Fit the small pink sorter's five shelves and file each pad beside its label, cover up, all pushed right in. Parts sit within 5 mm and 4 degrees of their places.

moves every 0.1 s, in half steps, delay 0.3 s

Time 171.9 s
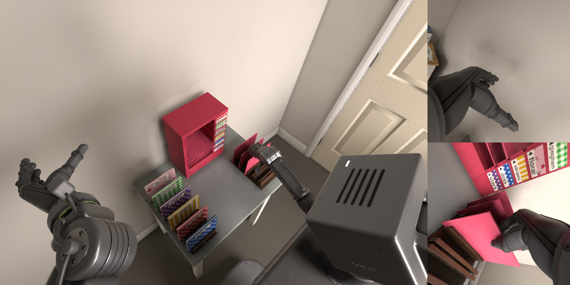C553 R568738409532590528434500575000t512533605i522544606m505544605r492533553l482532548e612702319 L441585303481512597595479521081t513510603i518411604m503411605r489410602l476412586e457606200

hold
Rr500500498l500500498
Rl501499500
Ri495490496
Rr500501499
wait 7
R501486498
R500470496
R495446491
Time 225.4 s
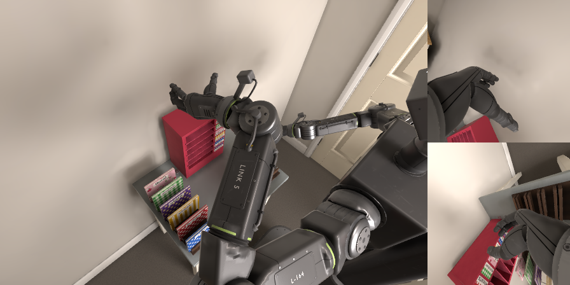C553 R579710438409486539489599511029t513518605i520561606m505560605r492533555l482532550e689668416 L501585357481512597595479522081t513510603i518411604m503411605r489410602l476412586e516606253

B500480500
B500490500
hold
hold
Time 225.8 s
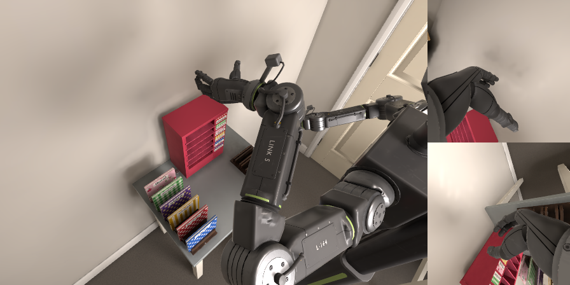C553 R591710450409486539489599511029t513518605i520561606m505560605r492533555l482532550e701668427 L513585369481512597595479522081t513510603i518411604m503411605r489410602l476412586e528606264

hold
hold
hold
hold
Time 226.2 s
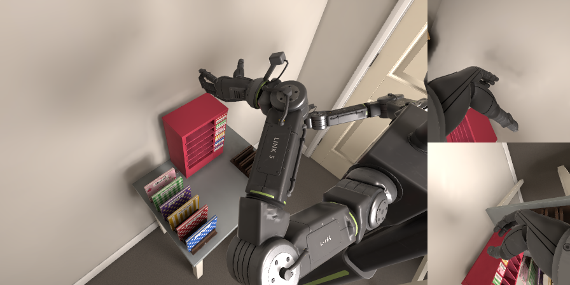C553 R592710451409486539489599511029t513518605i520561606m505560605r492533555l482532550e703669429 L514585370481512597595479522081t513510603i518411604m503411605r489410602l476412586e530606266

hold
hold
hold
hold
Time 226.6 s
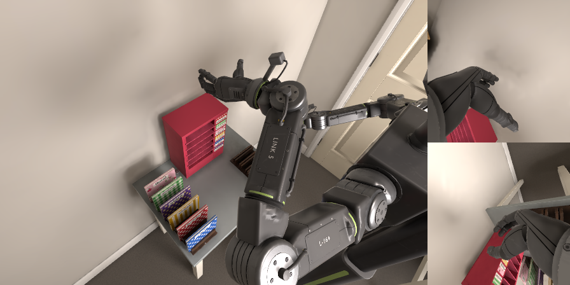C553 R593710451409486539489599511029t513518605i520561606m505560605r492533555l482532550e703668429 L514585370481512597595479522081t513510603i518411604m503411605r489410602l476412586e530606266

Li501500500r500511501l500503502
Lm501500500r500539494l501520506
Li502500500m502500500r501552474l505547495
Lr502542458l506552471
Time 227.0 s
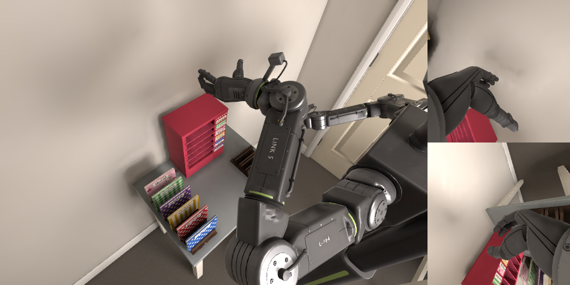C553 R592710451409486539490599511029t513518605i520561606m505560605r492533555l482532550e703668429 L514585370481512597595479522081t513510603i518411604m503411605r489410602l476412586e530606266

Lr502520460l504533461
Lr500504477l501510471
Lr500500492l500500487
Lt500499500i500503501m500501500r500500497l500499495
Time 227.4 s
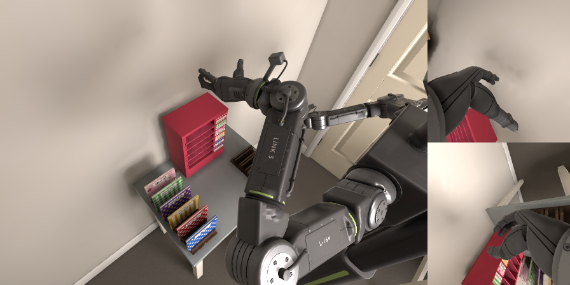C553 R593710451409486539489599511029t513518605i520561606m505560605r492533555l482532550e703668429 L514585370481512597595479522081t513510603i519411604m505411605r491462579l481458582e530606266

L496510498495502502500t500494501i500509501m500507500
L486528497489506506500t500489501i500514501m500512500
L475552492478512511500t500485501i500512500m500512500l501500499
L464572487469518513500t500487500i500510500m500512500
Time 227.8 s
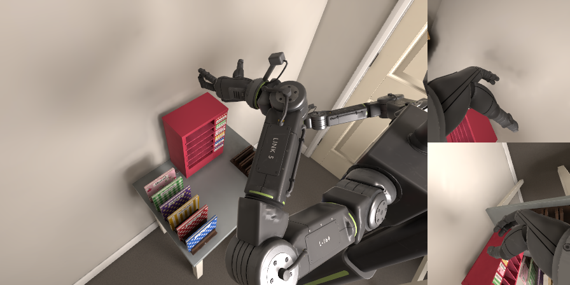C553 R593710451409486539489599511029t513518605i520561606m505560605r492533555l482532550e703668429 L514585370481512597595479522081t513510603i520412604m505411605r491466556l482468552e530606266

L458594481458522517500t500488500i500511500m500512500
L454610475450526521500t500494500i500504500m500511500
L455626468445530523500t500494500i500504500m500505500
L456638465440532525500t500498500m500501500
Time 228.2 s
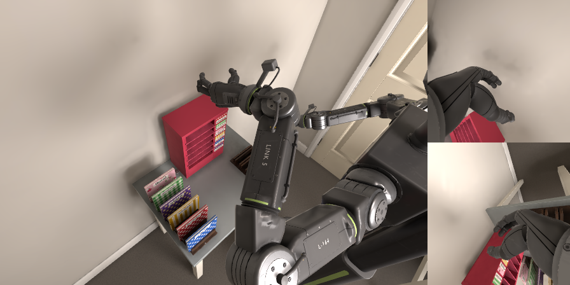C553 R593710451409486539489599511029t513518605i520561606m505560605r492533555l482532550e703668429 L511592369485520597597485518058t513496605i520427605m505424605r491466555l482467550e530610264

L460648460437534528500t500489499i500506499m500503499r500500499l500500499
L466656456432536528500t500498500i500502500m500502500r500500501l500500501
L473662450431538530500t500491499i500505499m500506499r500499500l500500499
L478666448429538529500t500503500i500499500m500500501r500500501l500500501
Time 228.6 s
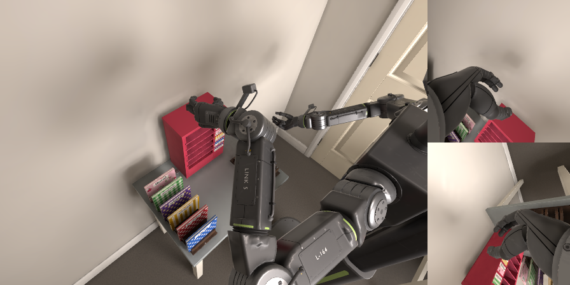C553 R592710451409486539490599511029t513518605i520561606m505560605r492533555l482532550e703668429 L504611365495545589600500506042t513488604i520433606m505433605r491467555l482467550e532620257

L486668445431538530500m500499500
L493668443431536530500
L501668440432536528500
L508668438435534527500
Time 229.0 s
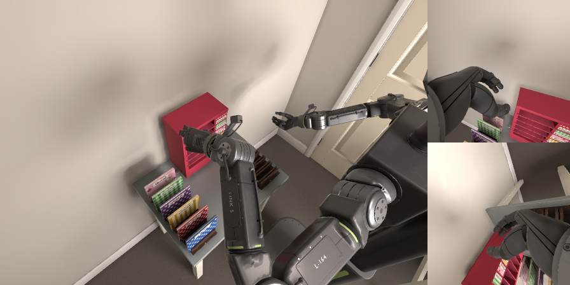C553 R592710451409486539490599511029t513518605i520561606m505560605r492533555l482532550e703668429 L499637357501574568598513484031t513482604i520438605m505437605r491466555l482467550e536630252

L515668437437534526500e521534485
L520668437440532525500e520538489
L524666436443530524500e517534490
L529662436445528523500e511524494
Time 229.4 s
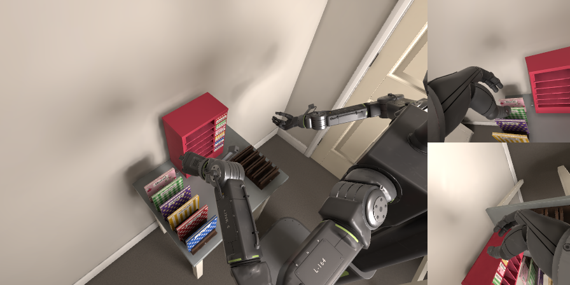C553 R592710451409486539490599511029t513518605i520561606m505560605r492533555l482532550e703668429 L498664347498593537590517460038t513486604i520435605m505435605r492467556l482467551e540636249

L532654438450526521500e508518497
L534644438453526520500e501512503
L534630443459522516500e492502508
L534616449463520515500e483496515
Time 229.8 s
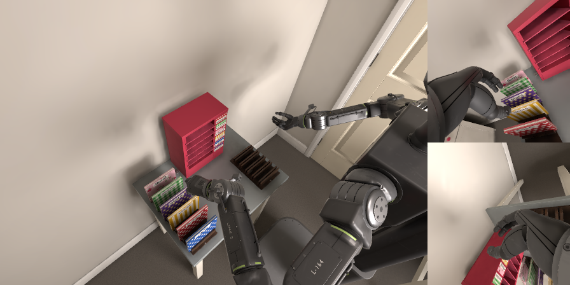C553 R592710451409486539490599511029t513518605i520561606m505560605r492533555l482532550e703668429 L500691337489599507580513441038t513486604i520435605m505435605r492467556l482467551e543641247

L531596457471516512500e485502515
L525578465478512511500e494514510
L519552475484508507500e500518504
Le504516502
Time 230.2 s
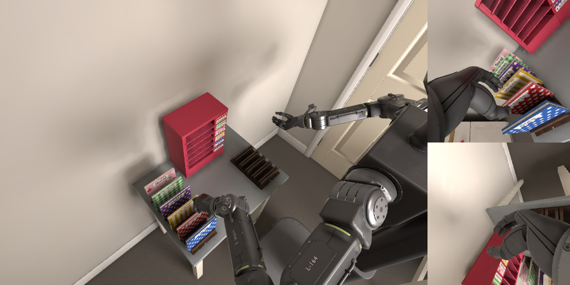C553 R592710451409486539490599511029t513518605i520561606m505560605r492533555l482532550e703668429 L505712327480597486571505429038t513486604i520435605m505435605r492467556l482467551e543643247

hold
L503502497
hold
hold
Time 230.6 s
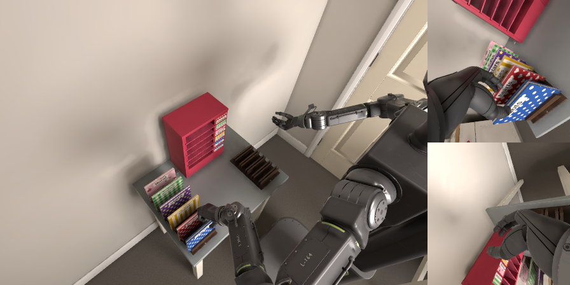C553 R592710451409486539490599511029t513518605i520561606m505560605r492533555l482532550e703668429 L508722322474594478567500425038t513486604i520435605m505435605r492467556l482467551e542645249

hold
hold
L505498498
L505496498
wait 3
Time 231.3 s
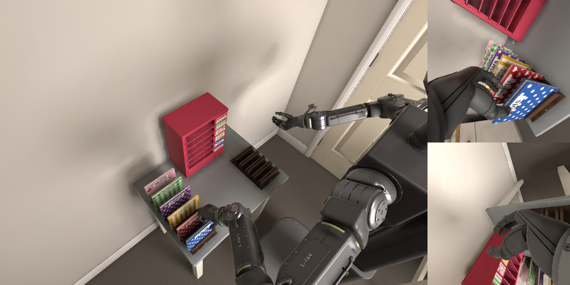C553 R592710451409486539490599511029t513518605i520561606m505560605r492533555l482532550e703668429 L508723322474594477566500425038t513486604i520435605m505435605r492467556l482467551e542645248

L500514500t500499500m500501500
L500530500t500495500i500504500m500505500
L499550502
L499560502503500499500i500504500m500505500
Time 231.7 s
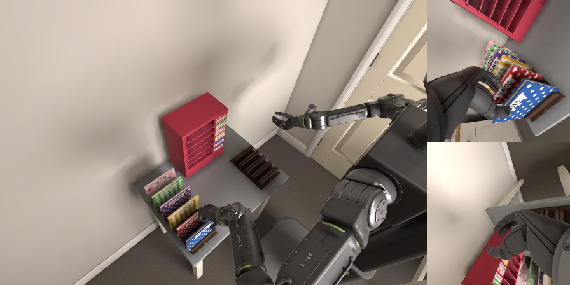C553 R592710451409486539490599511029t513518605i520561606m505560605r492533555l482532550e703668429 L508723322474594477566500425038t513486604i520435605m505435605r492467556l482467551e542645248

L502558501t500497500i500504500m500505500
L504548502t500497500i500504500m500504500
L504532502500500500500t500497500i500504500m500505500
Lt500497500i500504500m500505500
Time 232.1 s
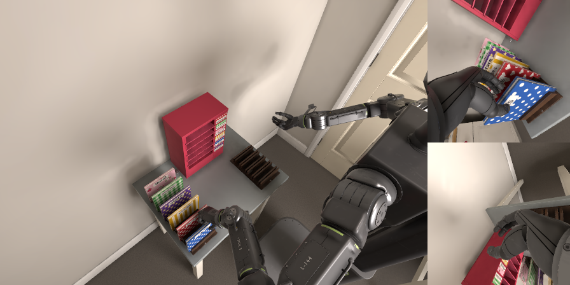C553 R592710451409486539490599511029t513518605i520561606m505560605r492533555l482532550e703668429 L508730322474594477566500425029t513481604i520440605m505441605r492467556l482467551e545652248

Lt500497500i500504500m500505500
Lt500496500i500504500m500505500
L501500498i500504500m500505500
Lt500496500i500504500m500505500
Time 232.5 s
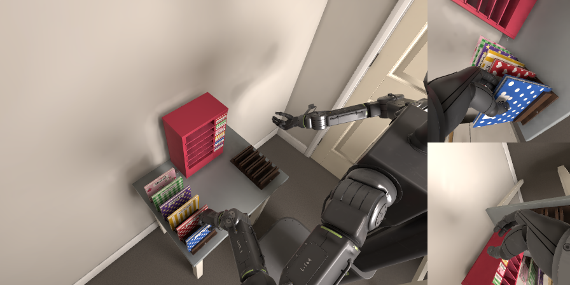C553 R592710451409486539490599511029t513518605i520561606m505560605r492533555l482532550e703668429 L508735323475594477566500425020t513478604i520444605m505447605r492467556l482467551e548659249

Lt499496500i500504500m500505500
Li500504500m500501500
Lt500501500i500504500
Li500505500m500499499
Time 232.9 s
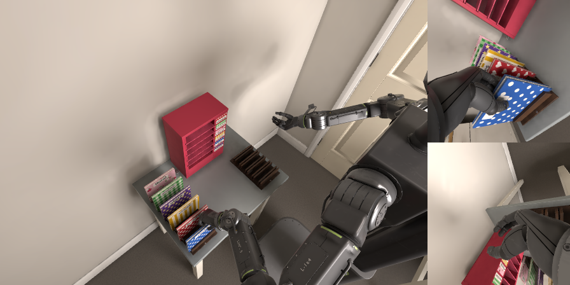C553 R592710451409486539490599511029t513518605i520561606m505560605r492533555l482532550e703668429 L508736323475594477566500425011t513475604i520449605m505452605r492467556l482467551e548659249

Lt501493498i500502499m500504498l500500499
Lt502479493i498506497m499509496r500500498l500500498
Lt503469486i497511494m499514493l501500498
Lt504468485i497514494m499515492r500500497l501500498
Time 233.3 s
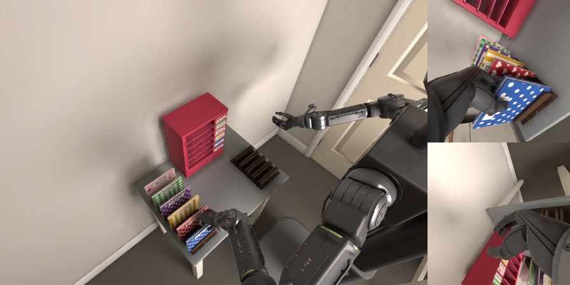C553 R592710451409486539490599511029t513518605i520561606m505560605r492533555l482532550e703668429 L508736323475594477566500425011t513476605i520453606m505452605r492467556l482467551e548659249

L503498499t504470485i498515493m499516491l501499498
Lr500500498
Lr500500498l501500498
Lr500500498l500500498
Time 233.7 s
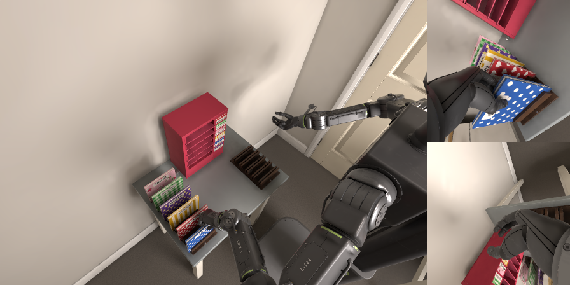C553 R592710451409486539490599511029t513518605i520561606m505560605r492533555l482532550e703668429 L508736323475594477566500425006t513471604i519453605m505453605r492467553l482467548e548659249

hold
Lr500500498l500500498
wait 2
Lr500499498l501501501
hold
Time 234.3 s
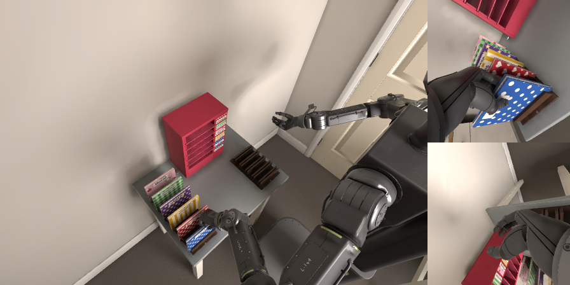C553 R592710451409486539490599511029t513518605i520561606m505560605r492533555l482532550e703668429 L508735323475594477567500425006t514472604i523454605m507453605r492467550l482467545e548659249

Ll501501501
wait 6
Le487488505
Le469470513
Le455456520
Le451450523
Le455452525
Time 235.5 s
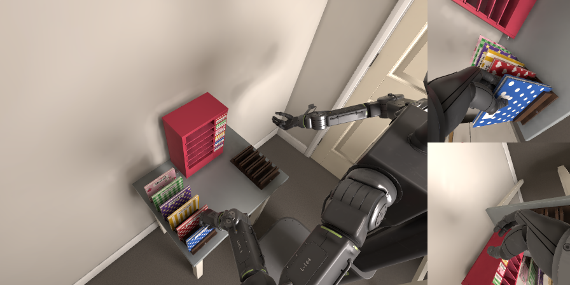C553 R592710451409486539489599511029t513518605i520561606m505560605r492533555l482532550e703668429 L508735323475594477567500425006t514472604i523454605m507453605r492466548l483468545e548659249

Le462460523
Le467464523
L502494496
L503482499
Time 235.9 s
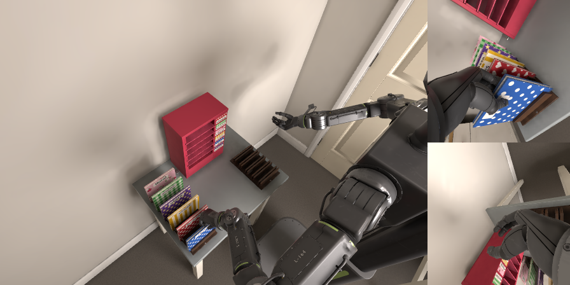C553 R592710451409486539490599511029t513518605i520561606m505560605r492533555l482532550e703668429 L508736323474594477567500425006t514472604i523454605m507453605r492466548l483468545e541652252

L506464502
L512440507
L516422509498506499500
L515408506492520494500
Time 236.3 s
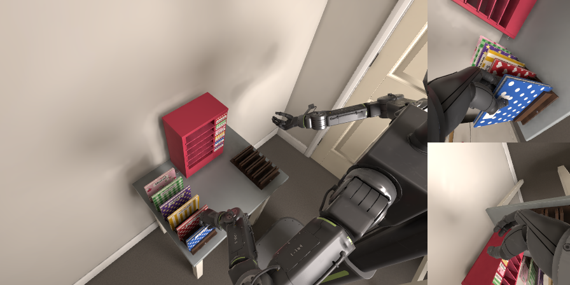C553 R592710451409486539490599511029t513518605i520561606m505560605r492533555l482532550e703668429 L508735323475594477567500425006t514472604i524454605m507453605r492466548l483468545e537647255

L511404500482538491500
L504406491469558487500
L499412482458574487500e502392496
L493418480446586489500e503414503
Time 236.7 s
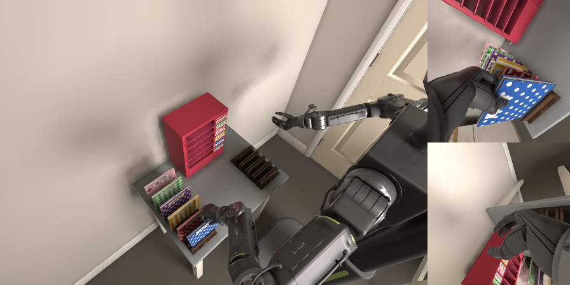C553 R592710451409486539489599511029t513518605i520561606m505560605r492533555l482532550e703668429 L510723324475594477563498422006t514472604i523454604m507453605r492466548l483468545e535639254

L492426482440594495500e502438505
L492436488434598503500e496470509
L495450496435600512500
L499464508439600522500
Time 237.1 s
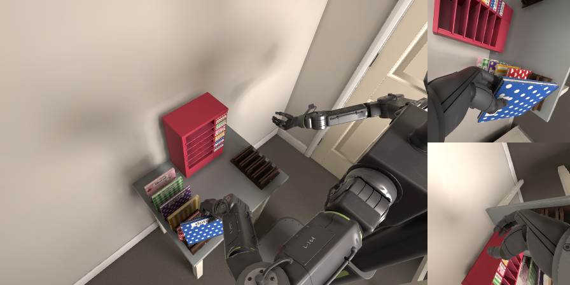C553 R592710451409486539489599511029t513518605i520561606m505560605r492533555l482532550e703668429 L509710321470589466529475408006t513472604i523455604m507453605r492466548l483468545e535622254

L503480519446598532500
L506496533455598542500
L512510544462598551500
L518524557467596560500
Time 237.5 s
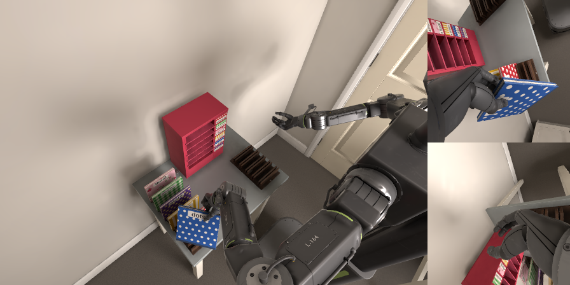C553 R592710451409486539490599511029t513518605i520561606m505560605r492533555l482532550e703668429 L507702320444573461484444418006t513472604i523455604m507453605r492466548l483468545e534619255

L523534570471596566500
L528546579472596573500
L533556587476596579500
L537564593480598580500
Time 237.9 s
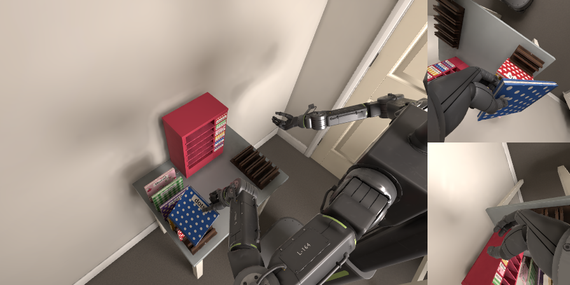C553 R592710451409486539490599511029t513518605i520561606m505560605r492533555l482532550e703668429 L507703328413548485466422447006t513472604i523455604m507453605r492466548l483468545e534635255

L540572597484600580500
L542578597487602573500
L542584593487602562500
L539586590488600549500
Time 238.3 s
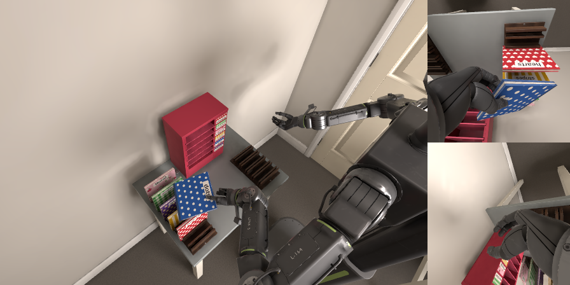C553 R592710451409486539490599511029t513518605i520561606m505560605r492533555l482532550e703668429 L510711343405511529481406472006t513473604i523455604m507453605r492466548l483468545e540657257

L534586585487592536500
L526584578485582520500
L522576567483568510500
L516564556484552502500
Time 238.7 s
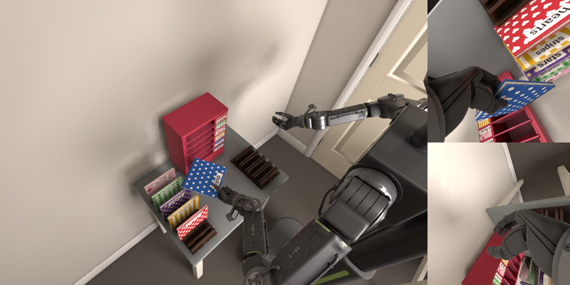C553 R593710451409486539490599511029t513518605i520561606m505560605r492533555l482532550e703668429 L516722359433486573502401483006t513473604i523455604m507453605r492466548l483468545e545668260

L511550541488536497500
L505530526493522497500
hold
hold
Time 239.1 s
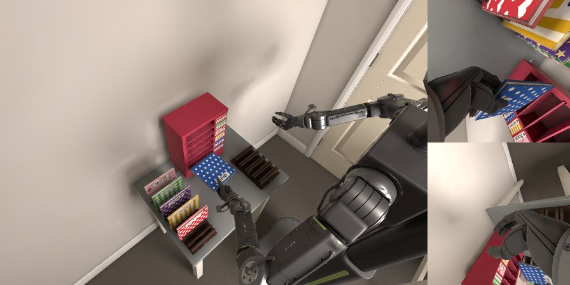C553 R592710451409486539490599511029t513518605i520561606m505560605r492533555l482532550e703668429 L520734371463489592504401490006t513473604i523455604m507453605r492466548l483468545e544673267

L503500499
hold
hold
L500498500503502499500
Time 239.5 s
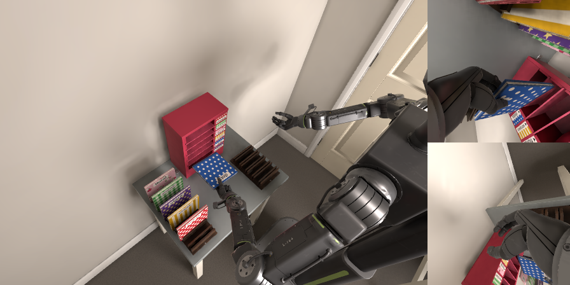C553 R592710451409486539490599511029t513518605i520561606m505560605r492533555l482532550e703668429 L521737373470492595502400492006t513473604i523455604m507453605r492466548l483468545e542674271

L500498500504504495500
L497498501507508494500
L497500503508510492500
L491500505508510492500
L487500510507508494500
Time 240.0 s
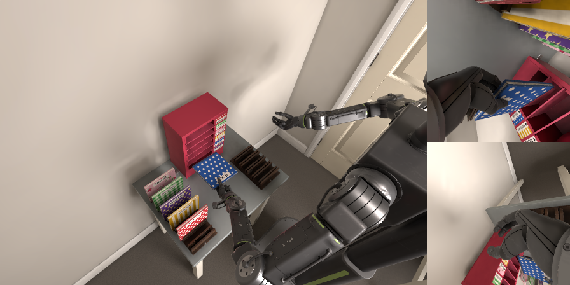C553 R593710451409486539490599511029t513518605i520561606m505560605r492533555l482532550e703668429 L521737373471492595501400492006t513473604i523455604m507453605r492466548l483468545e543674271

L485498515
L483498519
L480498522
L480498522
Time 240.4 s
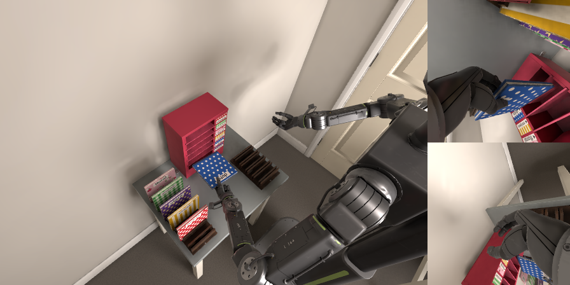C553 R593710451409486539490599511029t513518605i520561606m505560605r492533555l482532550e703668429 L520738374475490596497401489006t513473604i523455604m507453605r492466548l483468545e544676271

L477498519
L478498512
L479498513
L482496517502498501500
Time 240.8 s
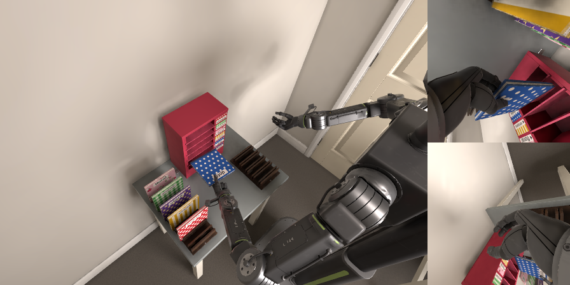C553 R592710451409486539490599511029t513518605i520561606m505560605r492533555l482532550e703668429 L517738378476489596496401488006t513473604i523455604m507453605r492466548l483468545e543677274

L486496524502494501500
L487496531500492500500
L488498538500490500500
L488498538500490500500
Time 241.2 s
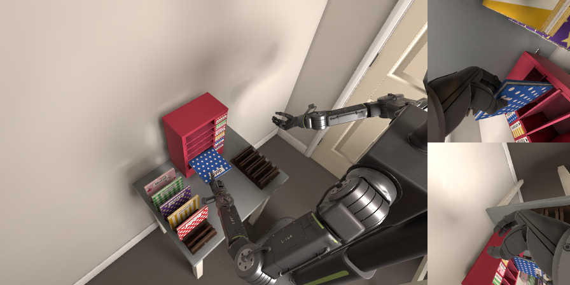C553 R592710451409486539490599511029t513518605i520561606m505560605r492533555l482532550e703668429 L513738380476489596496401488006t513473604i523455604m507453605r492466548l483468545e542677277

L490498528
hold
hold
hold
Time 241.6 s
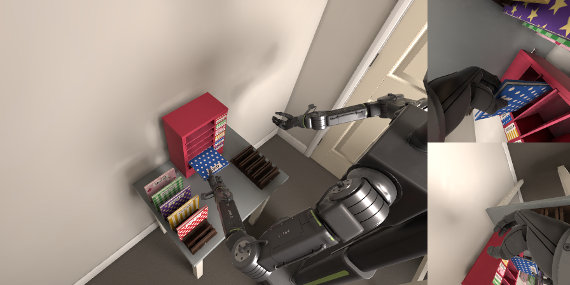C553 R592710451409486539490599511029t513518605i520561606m505560605r492533555l482532550e703668429 L511738385471489595496401487006t513473604i523455604m507453605r492466548l483468545e540677282

hold
hold
L492498508
L484498517
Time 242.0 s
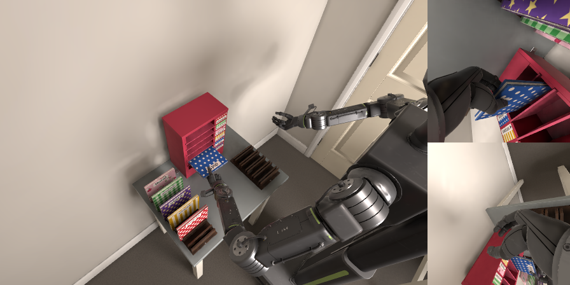C553 R593710451409486539489599511029t513518605i520561606m505560605r492533555l482532550e703668429 L510738387470489595496401487006t513473604i523455604m507453605r492466548l483468545e539677284

L472498532502500501500
L463500543
L458502550
L458504550
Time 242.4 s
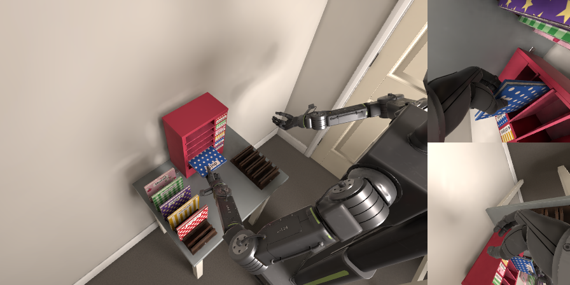C553 R593710451409486539490599511029t513518605i520561606m505560605r492533555l482532550e703668429 L508738389470489595497401487006t513473604i523455604m507453605r492466548l483468545e539677286

L465504542
L474504532
L483504521
hold
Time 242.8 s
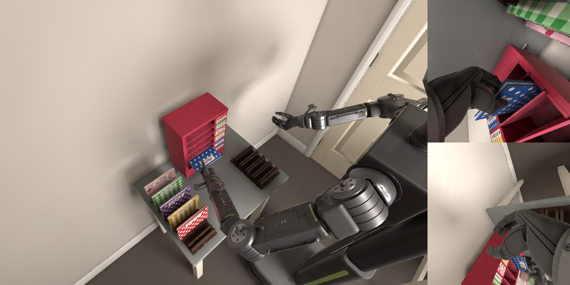C553 R592710451409486539490599511029t513518605i520561606m505560605r492533555l482532550e703668429 L502738396470488595497401487006t513473604i523455604m507453605r492466548l483468545e539679294

L496500505
hold
hold
hold
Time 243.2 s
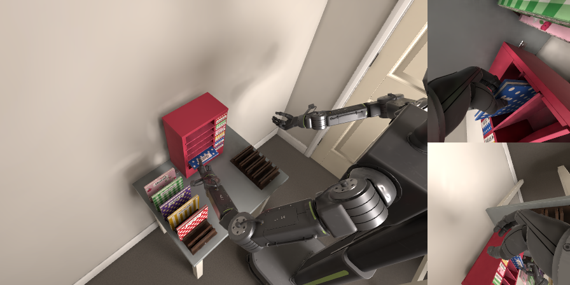C553 R593710451409486539489599511029t513518605i520561606m505560605r492533555l482532550e703668429 L499739400470489595497401487006t513473604i523455604m507453605r492466548l483468545e539680300

Lt503476490i496509496m497512494
L500498500t501491498i499503499m499504498
Lt500501500i500499500m501500500
Lt500501500m503499500
Lt500501499i500498500m501498500
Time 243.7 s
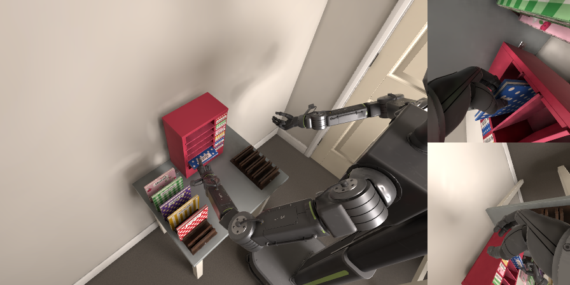C553 R593710451409486539490599511029t513518605i520561606m505560605r492533555l482532550e703668429 L498740400470489595497401487006t513473604i523455604m506453605r492466548l483468545e539680300

L503498497t500501500i500498500m500497500
L511500494499500502500t500504500i501494500m500493500r500500501l500500501
L522500489500498504500t500508500i499488500m500487500r500500503
L540500482499494508500t500506500i497486500m499487500r500501503l500499503
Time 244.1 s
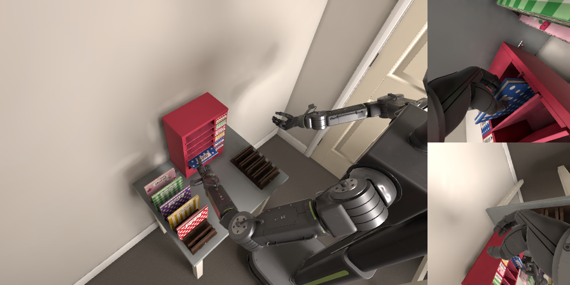C553 R593710451409486539489599511029t513518605i520561606m505560605r492533555l482532550e703668429 L498739400470488595497401487011t513476605i524453604m507452605r492466548l483468545e540680300

L553496476499492513500t500503500i496490500m498491500r500500505
L559490479499490517500i497497501m498499500l500500502
L559484483499490517500i498502501m499503500
L544478492500490515500r500500502l500500502
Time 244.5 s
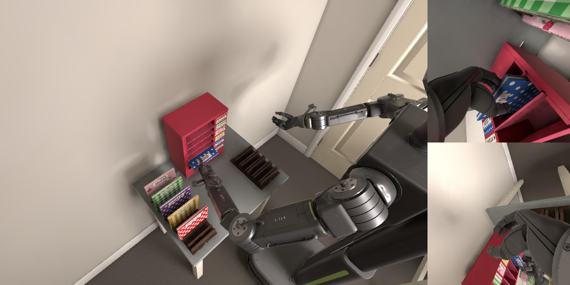C553 R593710451409486539489599511029t513518605i520561606m505560605r492533555l482532550e703668429 L501740399469488594499401487028t513482605i523442605m507440605r492466550l482468547e540680298

L530476500500492511500
L510480508
L491484518
L478490528
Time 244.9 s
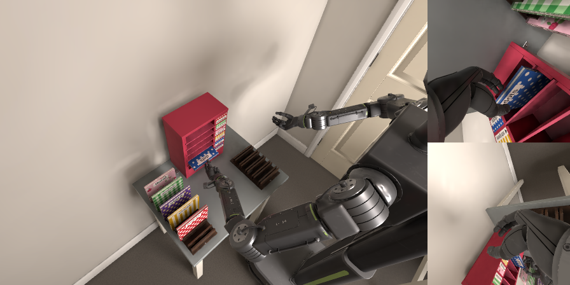C553 R593710451409486539489599511029t513518605i520561606m505560605r492533555l482532550e703668429 L509738397465486593508401488030t513482605i520439606m505439605r492466554l482468549e540680293

L472494532
L474498531
L479498524
L486498514
